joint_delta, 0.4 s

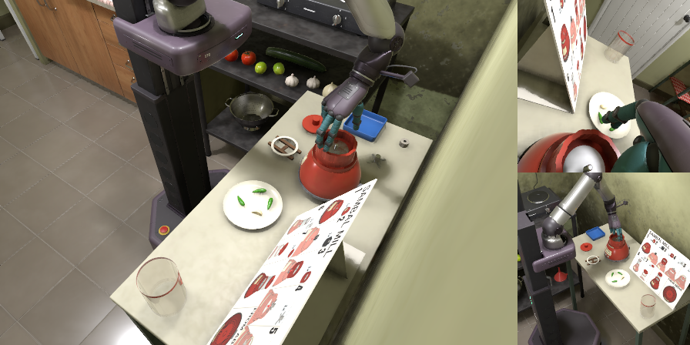R joints -9 54 17 93 132 -69 -20, 502 59 186, 5 -2 -100, -26 -97 0, 96, tips 15 -10 123, 24 103 125, 6 105 125, -10 41 67, -22 39 60. Torso joints 847. Base. Camera 738 -569 803, -40 51 -77, 79 62 0

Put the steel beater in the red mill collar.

R425475509515390562514463t500524501i500481500m500478500r500500500l500499500 B500500500
